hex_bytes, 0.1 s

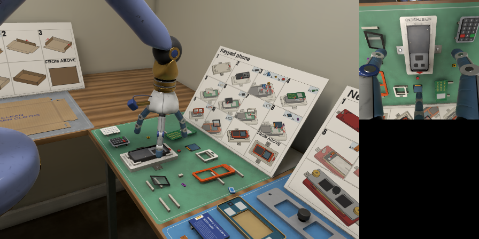R -26 414 720, -3 100 -2, -2 2 100, 142, tips 0 -81 147, 70 40 147, -70 41 147. Camera 1293, 3 44 90, 100 -7 0

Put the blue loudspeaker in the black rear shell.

7F67F67D97FE80184A2138008128027E97EC8018197ED803
